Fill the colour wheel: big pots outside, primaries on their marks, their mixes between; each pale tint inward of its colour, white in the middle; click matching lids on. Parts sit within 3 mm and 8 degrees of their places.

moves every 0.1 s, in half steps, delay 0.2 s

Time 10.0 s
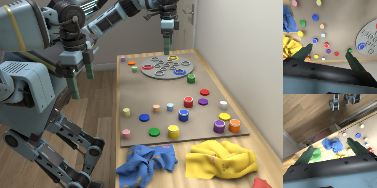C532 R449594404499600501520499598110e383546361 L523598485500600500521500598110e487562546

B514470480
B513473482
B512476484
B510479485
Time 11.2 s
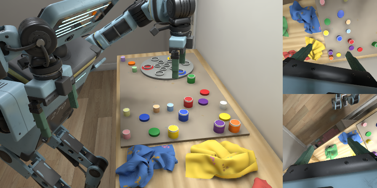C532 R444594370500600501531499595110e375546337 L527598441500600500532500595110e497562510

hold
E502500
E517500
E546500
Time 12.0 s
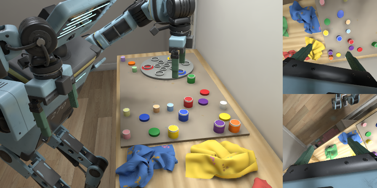C532 R444594370500600501531500595110e375546337 L527598441500600500532500595110e497562510

E614500
E586500
hold
hold
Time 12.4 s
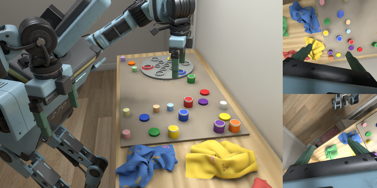C532 R444594370500600501531500595110e375546337 L527598441500600500532500595110e497562510

hold
hold
hold
hold
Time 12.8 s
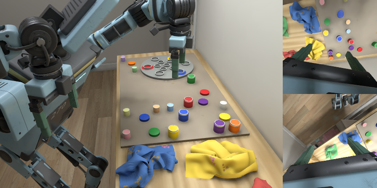C532 R444594370500600501531500595110e375546337 L527598441500600500532500595110e497562510

hold
R496500483 L499518497500500500460
R491500462 L496542494500500500460
R484500431 L492572488500500500460
R478500408 L491594486500500500465e519534505
R476502402 L489606485e517534505
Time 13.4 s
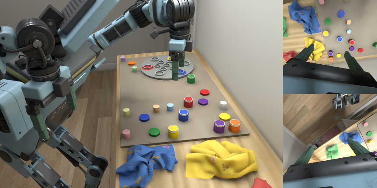C532 R443594364500600501531500595110e372551333 L526604441500600500532500595085e499566511

R478500409 L487608484
R483500429 L487608484
R489500453e488516493 L489608485
R493500474e490498504 L491606486
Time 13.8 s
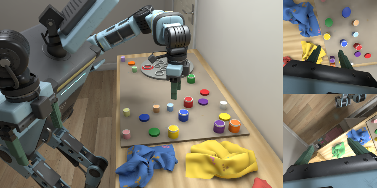C532 R439594347500600501531499595110e367561327 L524624438500600500532500595057e502572511

R496498488e494490509 L490598487501500498500
R500500496 L493576491
L496552494
L499528497
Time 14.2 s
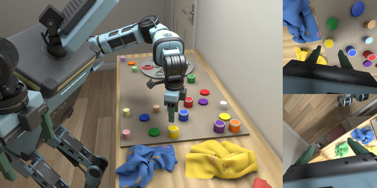C532 R437594339500600501531499595110e365562327 L521649434500600500532500595057e506584508

L498512499
hold
hold
L502500501
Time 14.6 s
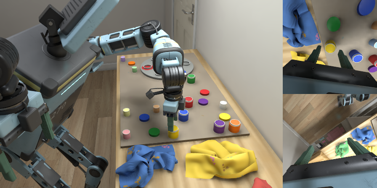C532 R437594339500600501531499595110e365562327 L521655434500600500532500595057e507586508

hold
L500500500
hold
L502510501
L504528501e502510501
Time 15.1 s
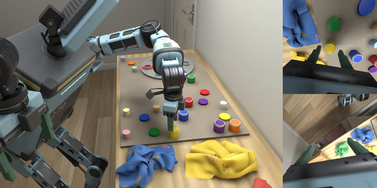C532 R437594339500600501531499595110e365562327 L521655434500600500532500595057e507586508

L506542502e503514499
L504546500
R500500500 L503536499
L500522500
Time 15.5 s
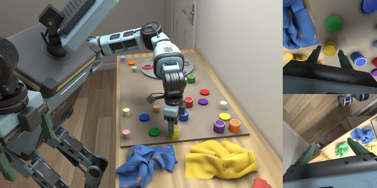C532 R437594339500600501531499595110e365562327 L522662434500600500532500595057e508589507

L500508500
hold
hold
hold
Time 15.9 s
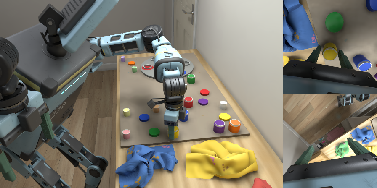C532 R437594339500600501531499595110e365562327 L522665434500600500532500595057e508591507

L500500500499500502460
L502500501499500502460
L502500501500500500460
L500500500500500500490
L499488502500500500490
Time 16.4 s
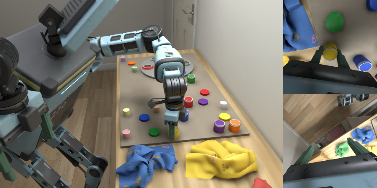C532 R437594339500600501531499595110e365562327 L522665434499600500532500595043e508591507

L500470504500500500490
L503448520
L505432547e494460549
L508438576e491462576
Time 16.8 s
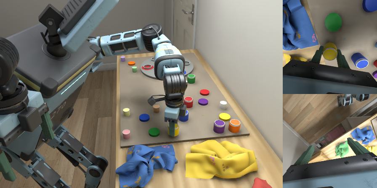C532 R437594339500600501531499595110e365562327 L522660436500600500532500595042e508589510

L510464599e490482595
L513486608e486492602
L512498612e481502602
L512500612e475506600
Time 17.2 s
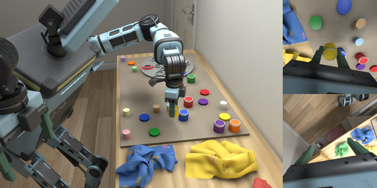C532 R437594339500600501531499595110e365562327 L524651452500600500532500595042e506583523

L512502612e471512596
L513502613e463510593
L513500613
L512498610
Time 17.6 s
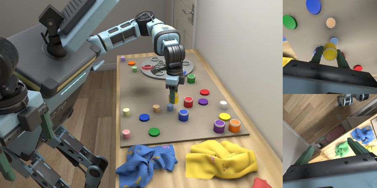C532 R437594339500600501531499595110e365562327 L527651477500600500532500595042e501585546

L512500612
L513502613
L512502612e445520569
L512502610e447518559
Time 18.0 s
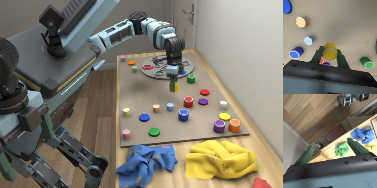C532 R437594339500600501531499595110e365562327 L530651505500600500532500595042e488591569

L512500610e446524554
L513502613499500502500e449526547
L513500613
L512500612
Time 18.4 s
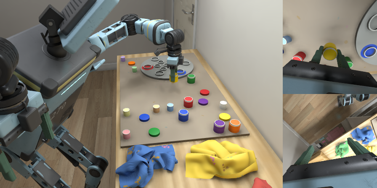C532 R437594339500600501531499595110e365562327 L533651529500600499532501595042e476596581

L512502612
L514502611
L514500611
L512500612
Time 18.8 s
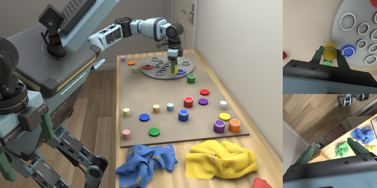C532 R437594339500600501531499595110e365562327 L536652550499600499532501595042e469600586

L512502612
L513502613
L514500611
L512500610503502499500
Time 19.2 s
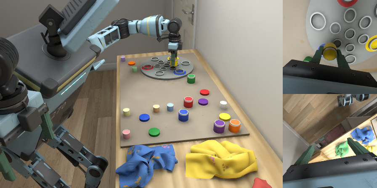C532 R437594339500600501531499595110e365562327 L539652578499600499532502595042e463603590

L512500610
L513500608
L515502605
L513506591
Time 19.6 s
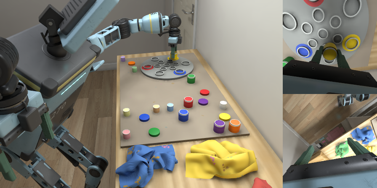C532 R437594339500600501531499595110e365562327 L541652599499600499533501594042e464603589

Re500500500 L510512568e544488470
L507514542
L507508520
L504506506
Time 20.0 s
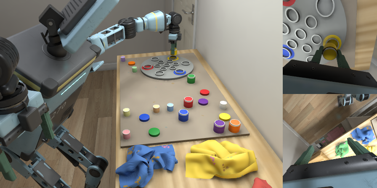C532 R437594339500600501531499595110e365562327 L543654617499600499533501594042e473601583

L502502501
hold
hold
L494512498
L489526496
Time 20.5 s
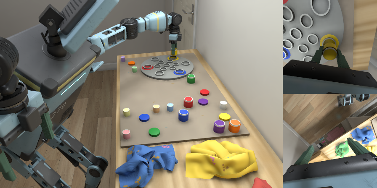C532 R437594339500600501531499595110e365562327 L543656618500600499533501594042e476601581

L491530496
L498526499
L500518500
L501508498
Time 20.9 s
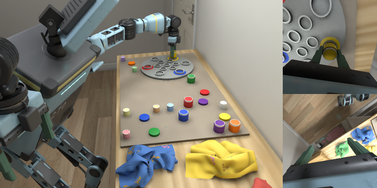C532 R437594339500600501531499595110e365562327 L542660618500600500533501594042e473602584

L501504498
hold
hold
L500502500500500500514
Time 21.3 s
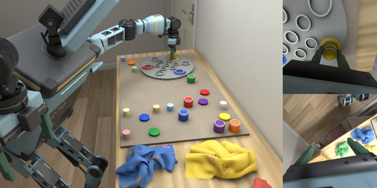C532 R437594339500600501531499595110e365562327 L542662618500600500533500594042e473603584

L500500500
hold
L501494498
L501478498
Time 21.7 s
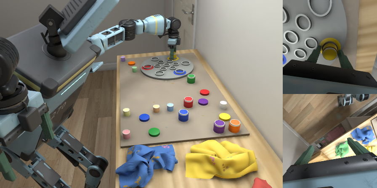C532 R437594339500600501531499595110e365562327 L542662618500600500533500594056e473603584

L500458494
L501436477
L501422453
L502438423
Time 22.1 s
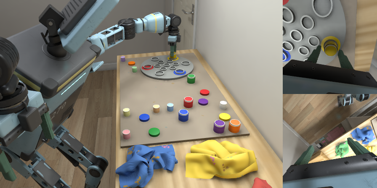C532 R437594339500600501531499595110e365562327 L542654616500600500533500594056e472601585

L502468402
L505492390
L504506386
L503510385
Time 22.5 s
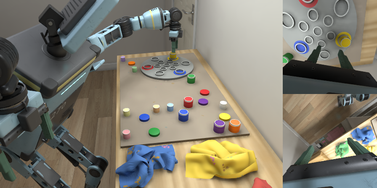C532 R437594339500600501531499595110e365562327 L543644599501600501533499594056e467600587

L503510385497500501500e509492493
L504512386e518488488
L504512386e524488484
L504510386e530486479
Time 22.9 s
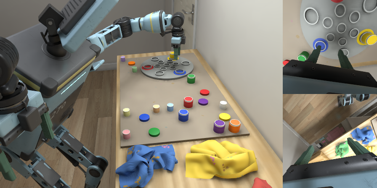C532 R437593339500600501531499595110e365562327 L543646575500600500533499594056e467601587

L504506386
L504508387
L504510387
L504508387
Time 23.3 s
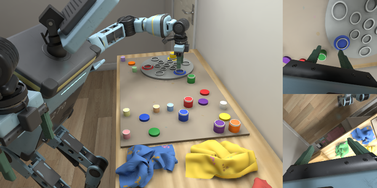C532 R437594339500600501531499595110e365562327 L544648547500600500533500594056e476597581

L504508387
L504508387e548482450
L504508387e548478444
L504508387500500500500e548482437
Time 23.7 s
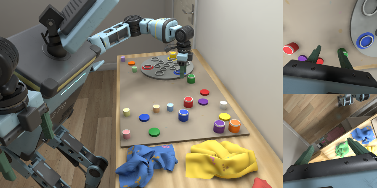C532 R437594339500600501531499595110e365562327 L545650525500600500533500594056e483595575

L504508387e549488431
L505510390e546492428
L504512396e541496428
L501518421e528498445
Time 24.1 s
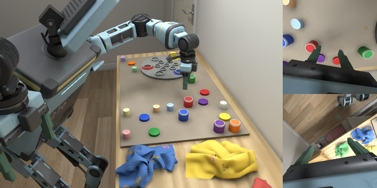C532 R437594339500600501531499595110e365562327 L546652498499600500533500594056e497590557

L502518447
L501516475
L501510492
hold
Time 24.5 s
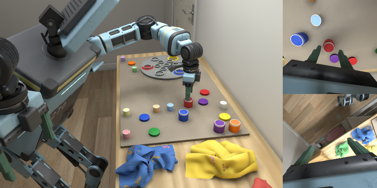C532 R437594339500600501531499595110e365562327 L546656485499600500533500594056e502591547

hold
hold
L498516499
L497534501501500498500
L497542501
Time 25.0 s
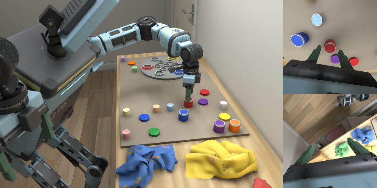C532 R437594339500600501531499595110e365562327 L546656485500600500533500594056e502592547

L500538500
L500526500
L500512500
hold
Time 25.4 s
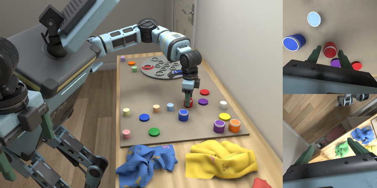C532 R437594339500600501531499595110e365562327 L545664485500600500533500594056e502594547

hold
L500500500
hold
L500500500498500499460
L500500500498500499460
L500500500500500500460
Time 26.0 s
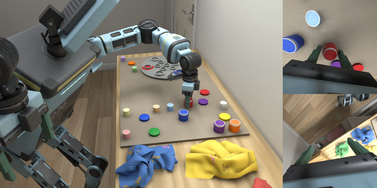C532 R437594339500600501531499595110e365562327 L545666485500600500533500594056e502595547

L500500500500500500460
L499498502500500500490
L498482506500500500490
L493464517500500500490
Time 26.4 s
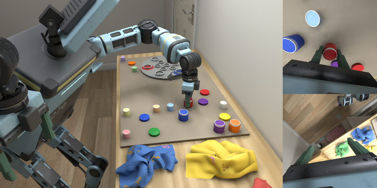C532 R437594339500600501531499595110e365562327 L546666485501600500533500594043e502595547

L480456546e476480544
L466460575e459484572
L457474593e447494585
L454490600
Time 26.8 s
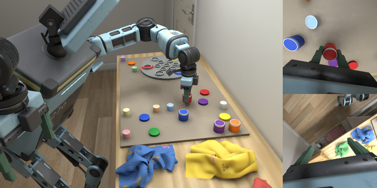C532 R437594339500600501531499595110e365562327 L543658492501600500533500594043e497592557

L455494603
L453498602501500503500
L454498600
L454498600
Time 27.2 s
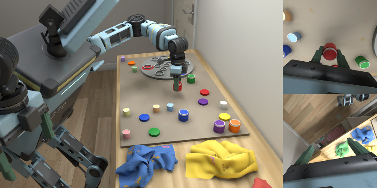C532 R437594339500600501531499595110e365562327 L534656511501600499533500594043e486594572

L454498600
L454498600
L456498601
L456498601499500502500
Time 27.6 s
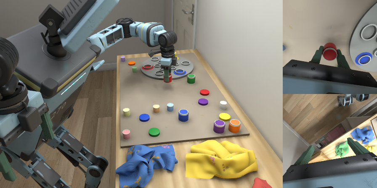C532 R437594339500600501531499595110e365562327 L523655536501600500533500594043e463603589

L454496600
L453496602
L453498602
L456500601
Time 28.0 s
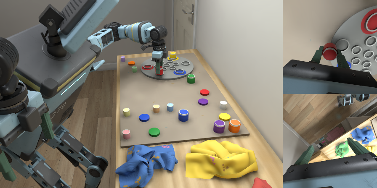C532 R437594339500600501531499595110e365562327 L513654558500600499533501594043e444611596

L457500597
L460502592
L468510571
L479514548
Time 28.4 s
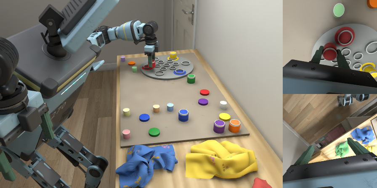C532 R437594339500600501531499595110e365562327 L503654579500600499533501594043e428615598

L490512524
L497508507
hold
hold
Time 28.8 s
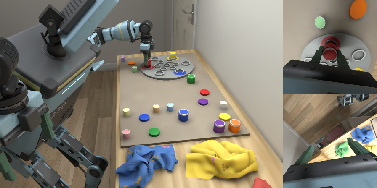C532 R437594339500600501531499595110e365562327 L499657588500600500533500594043e424616598

L500500500
hold
L500502500
L500510500
L499518502
L499520502
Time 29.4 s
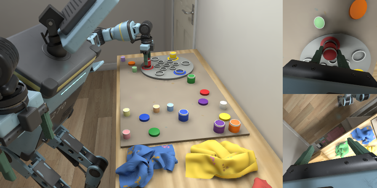C532 R437594339500600501531499595110e365562327 L499658588500600500533500594043e424616598

L500516500
L500510500
L500506500
hold
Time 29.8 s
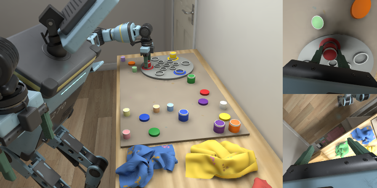C532 R437594339500600501531499595110e365562327 L499662589500600500533500594043e423616598

hold
L500500500500500500514
hold
L500498500
L501496498
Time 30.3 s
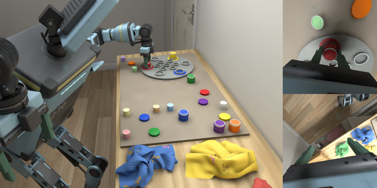C532 R437594339500600501531499595110e365562327 L499662589500600500533500594046e423616598

L501480498
L501460498
L504432491e512482503
L507414477e522462504
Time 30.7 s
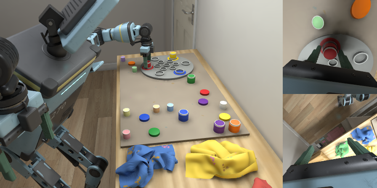C532 R437594339500600501531499595110e365562327 L499660589500600500533500595057e423616598

Re499498502 L514424449e531448504
L522448423e541450499
L529476404
L530496396
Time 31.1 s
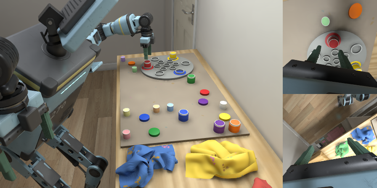C532 R437594339500600501531499595110e365562327 L501644583501600500533500594057e428609598

L529508395
L528512397
L530510398
L530510396
